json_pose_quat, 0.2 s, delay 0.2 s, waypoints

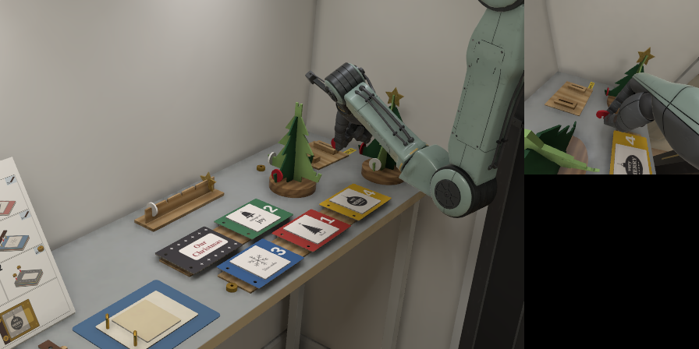R 97 -461 116, 9 -33 -94, -95 -32 3, 0, tips 19 47 149, 22 65 151, 8 53 78, -13 50 69. Camera 979 1017 862, -37 -82 -44, -92 39 5
{"arm": {"position": [0.097, -0.461, 0.116], "rotation": [0.111, 0.803, -0.571, 0.133], "gripper": 0.000, "thumb": [0.019, 0.047, 0.149], "index": [0.022, 0.065, 0.151], "middle": [0.008, 0.053, 0.078], "ring": [-0.013, 0.050, 0.069]}}

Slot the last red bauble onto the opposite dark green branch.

{"arm": {"position": [0.109, -0.471, 0.111], "rotation": [0.111, 0.805, -0.567, 0.136], "thumb": [0.020, 0.055, 0.147], "index": [0.023, 0.057, 0.149]}}
